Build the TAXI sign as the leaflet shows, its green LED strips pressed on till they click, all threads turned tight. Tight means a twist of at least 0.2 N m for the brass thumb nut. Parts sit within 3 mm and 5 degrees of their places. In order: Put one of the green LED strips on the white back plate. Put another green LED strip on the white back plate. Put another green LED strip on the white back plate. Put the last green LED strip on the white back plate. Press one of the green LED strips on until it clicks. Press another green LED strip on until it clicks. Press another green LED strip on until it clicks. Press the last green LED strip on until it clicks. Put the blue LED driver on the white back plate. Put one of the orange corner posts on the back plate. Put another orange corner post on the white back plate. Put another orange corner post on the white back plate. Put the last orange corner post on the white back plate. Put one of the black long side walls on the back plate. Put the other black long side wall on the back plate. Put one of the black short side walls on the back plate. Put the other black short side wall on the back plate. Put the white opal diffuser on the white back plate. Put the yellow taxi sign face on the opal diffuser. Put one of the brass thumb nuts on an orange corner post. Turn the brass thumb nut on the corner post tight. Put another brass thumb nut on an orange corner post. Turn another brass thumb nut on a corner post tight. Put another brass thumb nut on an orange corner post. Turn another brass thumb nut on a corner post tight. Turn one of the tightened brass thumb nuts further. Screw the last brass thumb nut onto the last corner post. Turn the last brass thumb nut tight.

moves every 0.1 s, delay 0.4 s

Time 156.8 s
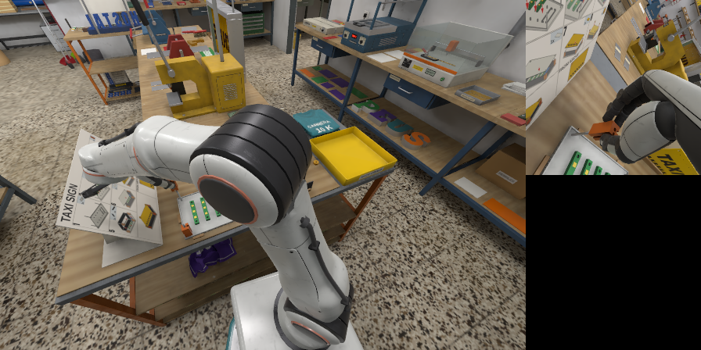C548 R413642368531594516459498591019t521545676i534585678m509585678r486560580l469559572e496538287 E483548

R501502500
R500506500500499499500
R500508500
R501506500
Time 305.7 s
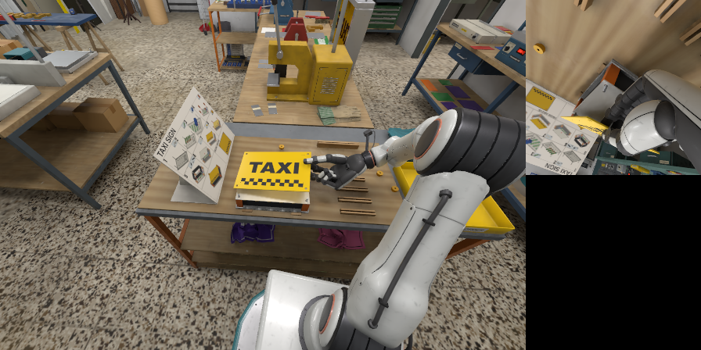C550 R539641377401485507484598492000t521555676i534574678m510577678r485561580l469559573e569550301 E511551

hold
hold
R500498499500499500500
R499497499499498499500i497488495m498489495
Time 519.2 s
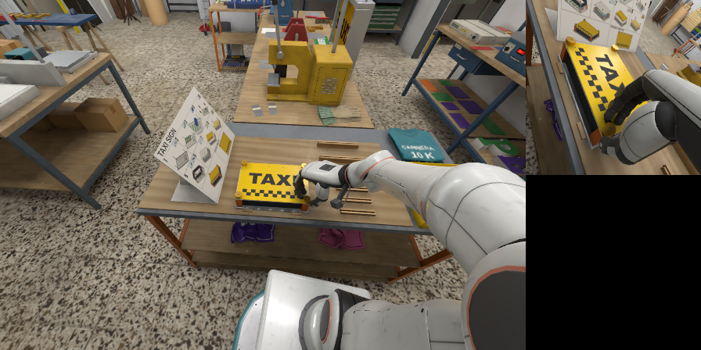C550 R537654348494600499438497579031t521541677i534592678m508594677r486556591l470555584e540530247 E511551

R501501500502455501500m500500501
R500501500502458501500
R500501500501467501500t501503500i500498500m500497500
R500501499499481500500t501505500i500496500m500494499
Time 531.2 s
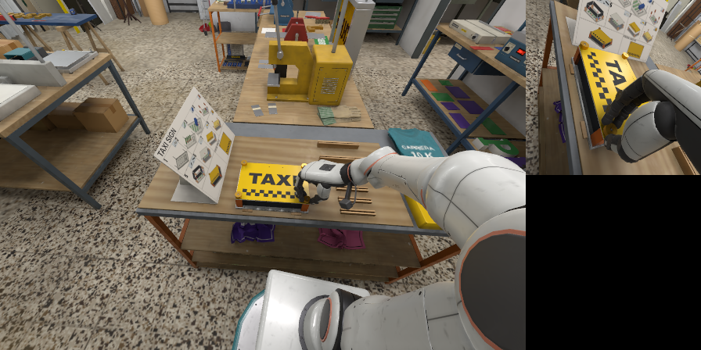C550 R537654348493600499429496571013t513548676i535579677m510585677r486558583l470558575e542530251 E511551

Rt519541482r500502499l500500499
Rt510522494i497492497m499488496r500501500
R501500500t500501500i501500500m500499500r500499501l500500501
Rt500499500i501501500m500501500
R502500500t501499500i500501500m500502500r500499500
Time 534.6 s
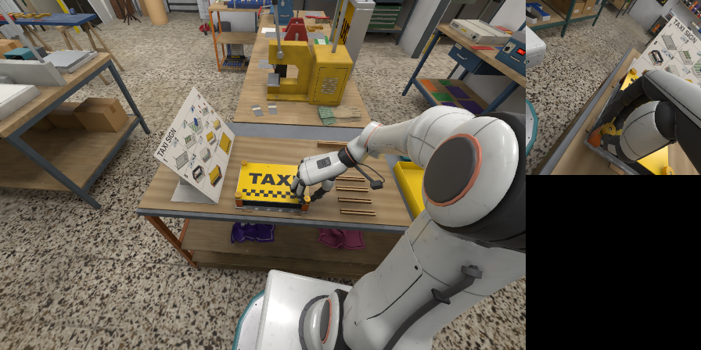C550 R537654348493600498400493505015t520546676i534582678m509582677r486557591l470556582e549533274 E511551

R502500500500519499500t517533488m498482492r500501496l500501497
R501500499i495483493m499484493r499501496l500501497
R501500499501502499500
Rt518532488r499502498l500501498
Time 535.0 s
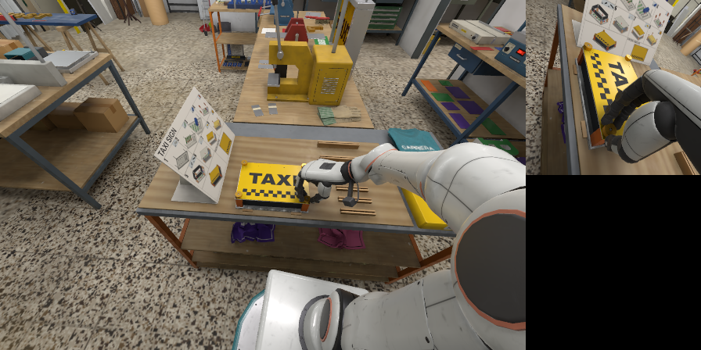C550 R537654348493600497427497569012t513548675i535579678m509582677r486557586l470557577e543530255 E511551

hold
Rt510517496i497491497m500492497r500500499
Rt499500500i500499500m500499500r500499501l500499501
Rt500499500i500501500m500501500
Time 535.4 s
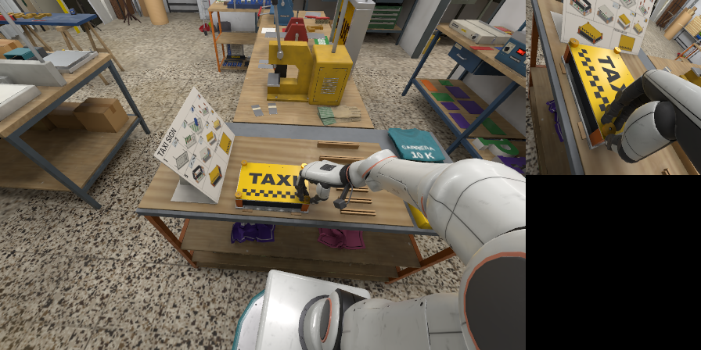C550 R537654348493600499435497576011t513549675i536580678m508582677r486558581l469558574e541530248 E511551

Rt500499500i500501500m500501500
Rt501498500i499502500m500502500
Rt501497500i499502500m500502500l501500500
Rt504493500i500510499m500508500r500499503l501500502
Rt506495501i499511499m500509500r500499506l500500504
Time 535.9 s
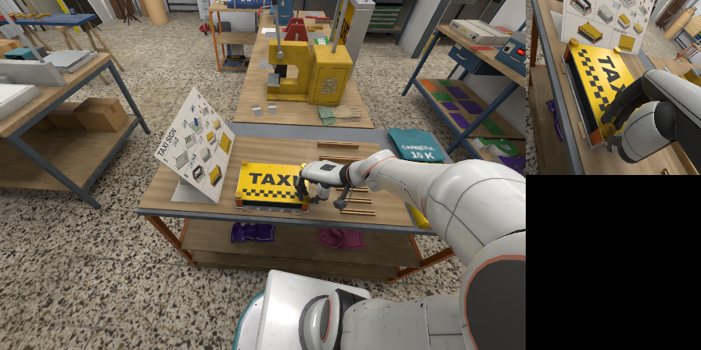C550 R538654348493600499435497576015t512547675i536582679m508584678r486558582l469558574e541530248 E511551

Rt506498501i498509499m501508500r500499505l500499504
Rt505501501i498501500m501506501l500499503
Rr500500503l502497505
Ri500497500m500502501r500500503
Rm500501501r500500503l501499504
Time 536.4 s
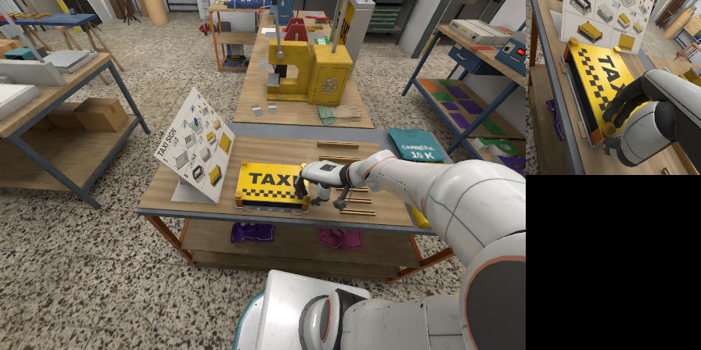C550 R538654348494600499435497576029t516541676i536591678m508590677r486557585l469558576e541530248 E511551

Ri500499500m500500501r500500503
Rr500500503l500501502
R500493500t501494500i500506501m500506501
R500481499i500506500
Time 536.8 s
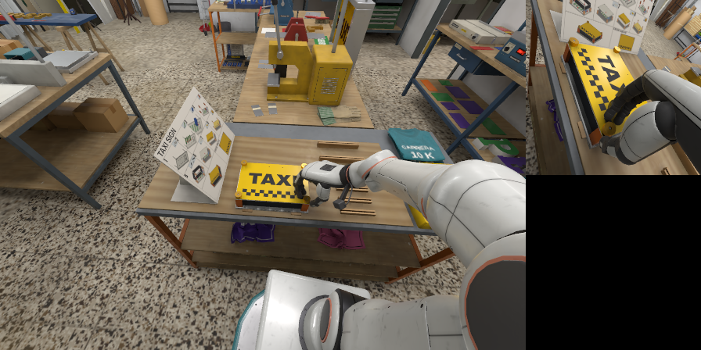C550 R538654348494600499435497576031t521541677i534592678m509595677r486557590l470555582e541530248 E511551

R500468498m500503500
R500460495i500501500m500498499
R500455493
R500452491
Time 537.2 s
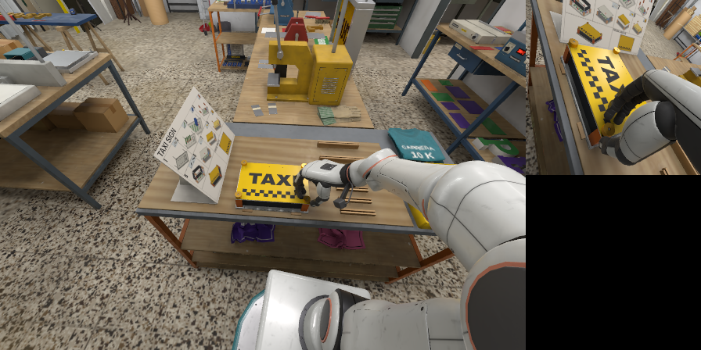C550 R537652348494600499435497576037t521538677i534595678m509598679r486557593l470556585e540530247 E511551

R500457491
R500466493
R500480495
R500491498
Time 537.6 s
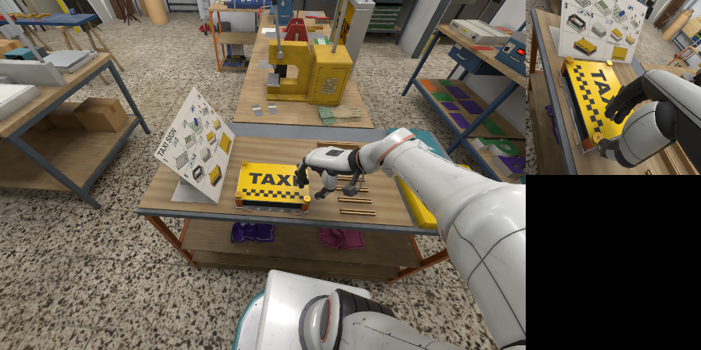C550 R537634346494600500436496576040t522536677i534597678m509597678r486557593l470556585e536532235 E511551

hold
hold
hold
hold
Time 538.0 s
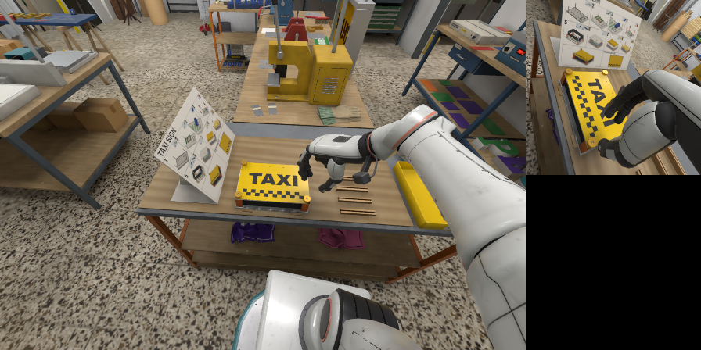C550 R537621343494600499436497576040t522536677i534597678m509597678r486557593l470556585e533534227 E511551

hold
hold
hold
hold
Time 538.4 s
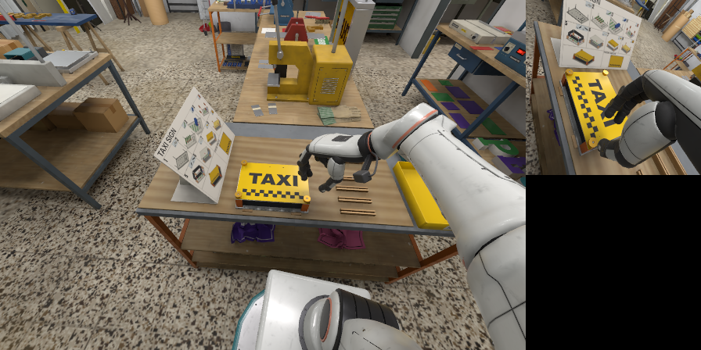C550 R537621343494600499435497576040t522536677i534597678m509597678r486557593l470556585e533534227 E511551

hold
hold
hold
hold
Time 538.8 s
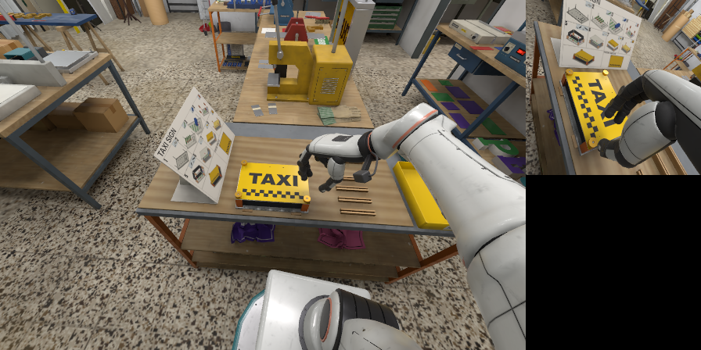C550 R537621343494600499435497576040t522536677i534597678m509597678r486557593l470556585e533534227 E511551

hold
hold
hold
hold
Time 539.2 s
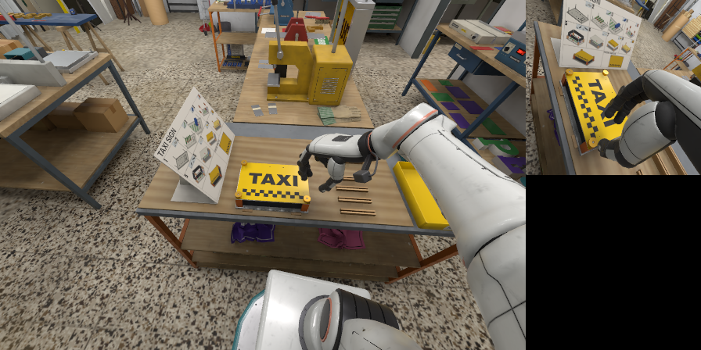C550 R537621343494600499436497576040t522536677i534597678m509597678r486557593l470556585e533534227 E511551

done
